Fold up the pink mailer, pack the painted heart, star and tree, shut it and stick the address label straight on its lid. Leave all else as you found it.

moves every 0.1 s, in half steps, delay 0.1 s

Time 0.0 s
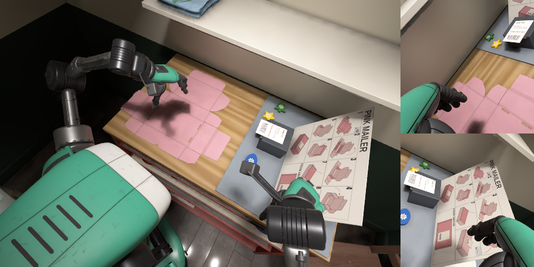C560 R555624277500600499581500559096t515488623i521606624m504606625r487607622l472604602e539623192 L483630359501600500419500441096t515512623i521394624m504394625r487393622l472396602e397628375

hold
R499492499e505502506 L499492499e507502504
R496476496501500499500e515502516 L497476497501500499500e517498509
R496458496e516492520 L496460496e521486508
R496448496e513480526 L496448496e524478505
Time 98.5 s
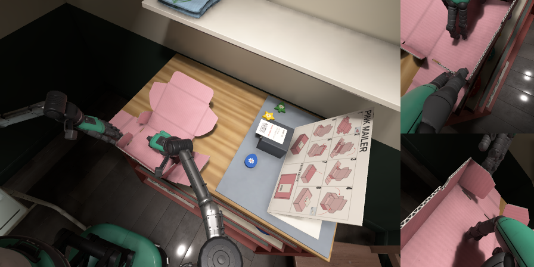C560 R472695341507599515416498554096t516489622i523598626m506606625r490540566l479539560e517633245 L412676338466590473421457456028t556396575i525358598m504348604r482355597l460377585e329644327

L537500460495500513500i502498498
Ri502494501 L525506457495500510500i502498498
Ri502495501 L517510457495500510500i502498498m500499498
Rt502502500 L514510462496502507500m500500499
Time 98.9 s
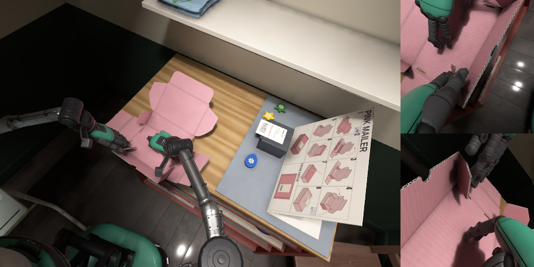C560 R472695341507599515416498554096t516490623i523599626m506606625r490540566l479539560e517633245 L418677329458586470425449458031t556396575i526356596m504346601r482355597l460377585e338644328

Ri502496501 L508508479497502506500m500501501
L501502501499500501500i502500499
L491494531502500493500
R499524496496498498500i502496500 L483492552503500489500i501501501
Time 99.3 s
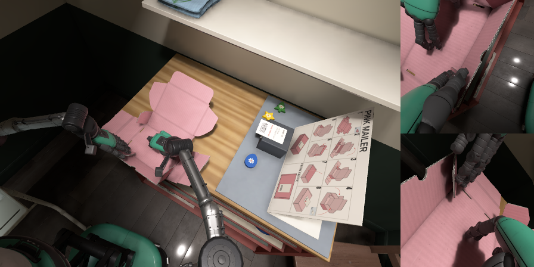C560 R472695341507599515416498554096t516490622i523599626m506606625r490540566l479539560e517633245 L418677328458586470425449458031t556396575i528355594m504346602r482355597l460377585e338645328

L473494556505500487500
Ri503497500 L466498551505500487500i499501502
Rt503502500i502494502 L459504544505500487500i499501502
Ri502493502 L459508536505500490500i499501501
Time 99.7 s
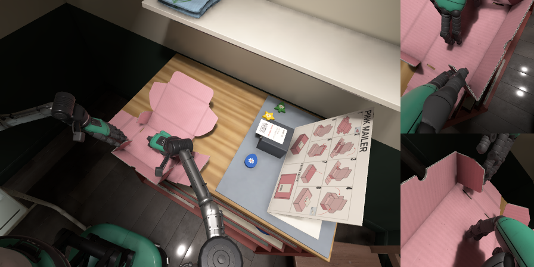C560 R472695341507599515416498553096t516490622i523600626m506606625r490540566l479539560e517633245 L411676339466590473421458457030t556396575i527356596m504347602r482355597l460377585e328645327

Ri502492502 L475506520503500494500
Rt503502501i502494501
hold
hold
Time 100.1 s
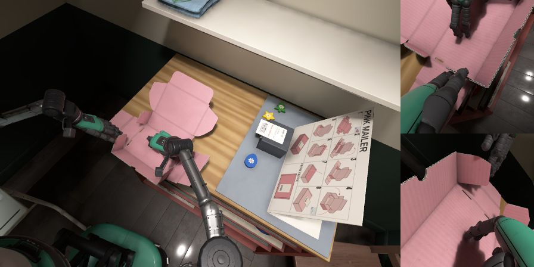C560 R472695341507599515415498553096t516489622i523598626m506606625r490540566l479539560e517633245 L408677341469592475419460456030t556396575i527357597m504347602r482355597l460377585e324646325

Ri502494501
Ri503495501
hold
Ri503494501
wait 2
Ri502493502
Ri502492502
hold
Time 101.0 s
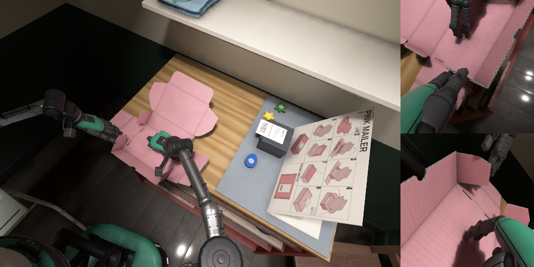C560 R472695341507599515415498553096t517490622i523599626m506606625r490540566l479539560e517633245 L408677341469592475420460456030t556396575i527357597m504347602r482355597l460377585e324646325

hold
L497464503e498480504
Ri502493501 L489436502502504496500e489470502
L466458496508514482500
L442506486514526468500
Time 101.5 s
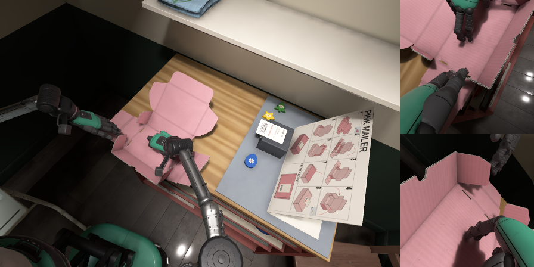C560 R472695341507599515415498553096t517490622i523599626m506606625r490540566l479539560e517633246 L407669341471593477417464457030t556396575i527357597m504347602r482355597l460377585e319642324

Ri502492502 L431538480518532461500
L434552480520534460500
L441558484518534458500
Ri502493501 L451554489517532459500
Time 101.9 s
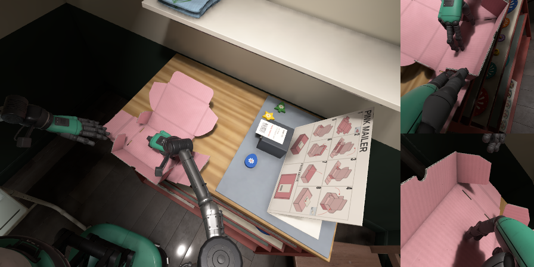C560 R472695341507599515415498553096t517490622i523598626m506606625r490540566l479539560e517633245 L394677337496600495403494476030t556396575i527357597m504347602r482355597l460377585e292643305

L469534496512520475500
Ri502494501
hold
L503502503
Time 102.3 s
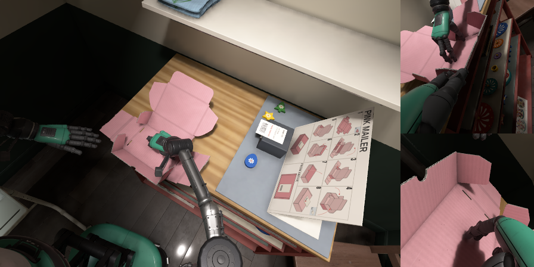C560 R472695341507599515415498553096t516490622i523599626m506606625r490540566l479539560e517633245 L389682336511599502401511488030t556396575i527357597m504347602r482355597l460377585e285640298

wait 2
Ri502493501
hold
Ri502492502
Ri502491502
hold
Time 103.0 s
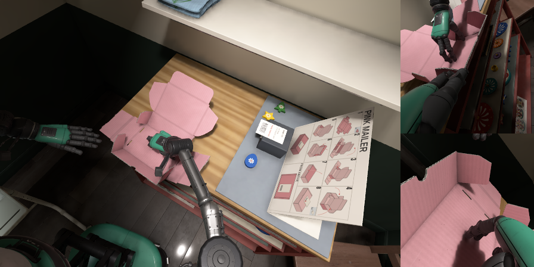C560 R472695341507599515415498553096t516490622i523599626m506606625r490540566l479539560e517633245 L389683336510599502401510488030t556396575i527357597m504347602r482355597l460377585e285640298

Ri502493501
hold
hold
Ri502492502
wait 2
Ri502493501
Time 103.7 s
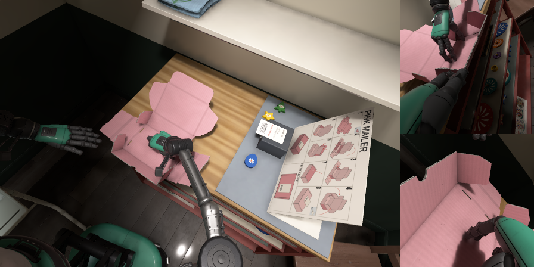C560 R472695341507599515416498553096t516490622i523599626m506606625r490540566l479539560e517633245 L389683336510599502401510488030t556396575i527357597m504347602r482355597l460377585e285640298

Ri503494501
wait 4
Ri502494501
hold
hold
hold
Ri502493502
hold
Ri502494501
hold
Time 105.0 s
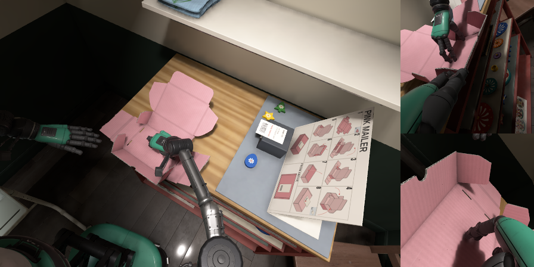C560 R472695341507599515415498553096t516490622i523598626m506606625r490540566l479539560e517633245 L389683336510599502401510488030t556396575i527357597m504347602r482355597l460377585e285640298

Ri502495501
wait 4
Ri503496501
hold
hold
Ri502497500
hold
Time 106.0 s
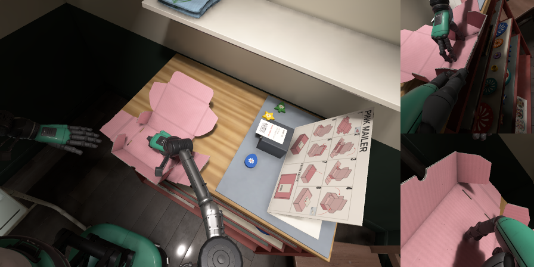C560 R472695341507599515416498553096t517490623i523599626m506606625r490540566l479539560e517633245 L389682336510599502401510488030t556396575i527357597m504347602r482355597l460377585e285640298

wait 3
Ri502495501
hold
Ri502494502 Le503510500
Ri502493502 Le504522499
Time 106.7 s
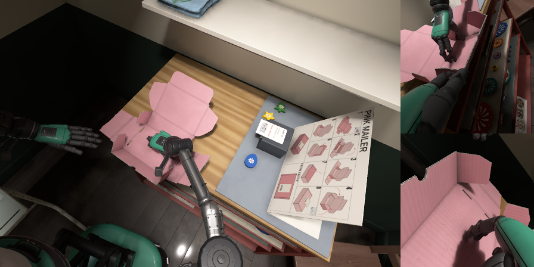C560 R472695341507599515415498553096t517490622i523599626m506606625r490540566l479539560e517633246 L389682337510599502401510488030t556396575i527357597m504347602r482355597l460377585e285641298

Le503526497
Ri502493501 Le504530496
Le507534496
Le509540495
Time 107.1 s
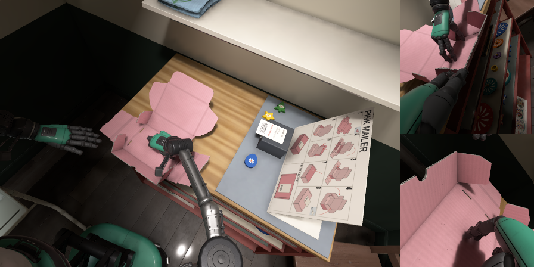C560 R472695341507599515415498553096t517490622i523599626m506606625r490540566l479539560e517633245 L389682336510599502401510488030t556396575i527357597m504347602r482355597l460377585e286647297

Le511548495
Ri502492502 Le513546493
hold
hold
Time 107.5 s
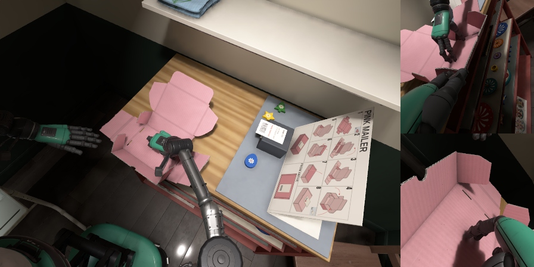C560 R472695341507599515415498553096t517490622i523599626m506606625r490540566l479539560e517633245 L389683337510599502401511487030t556396575i527357597m504347602r482355597l460377585e288655296

hold
Ri502493501
hold
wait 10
L486534505502490487500e460448469
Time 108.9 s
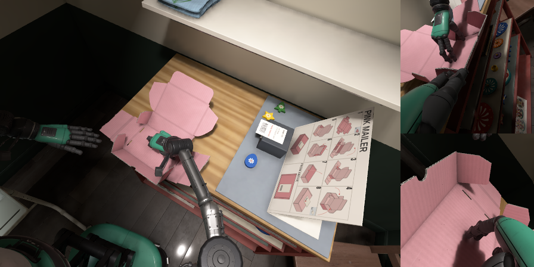C560 R472695341507599515415498553096t516490622i523599626m506606625r490540566l479539560e517633246 L389683337510599502401510488030t556396575i527357597m504347602r482355597l460377585e288655296

L469566508505478473500e435390446
L463576507507476472500e450366459
L473564506506480478500e483398485
L478554512506482480500e496440496
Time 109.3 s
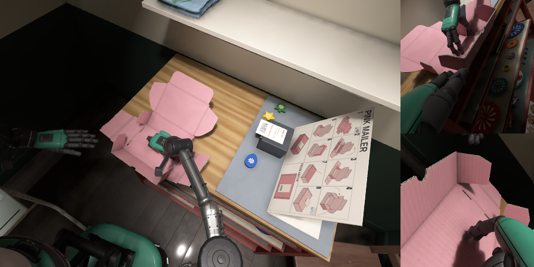C560 R472695341507599515415498553096t516490622i523599626m506606625r490540566l479539560e517633245 L383695338525596508407527475030t556396575i527357597m504347602r482355597l460377585e279632288

L483552508505486482500e497480500
L484556512505486485500
L490568518503488489500
L497572520502492493500
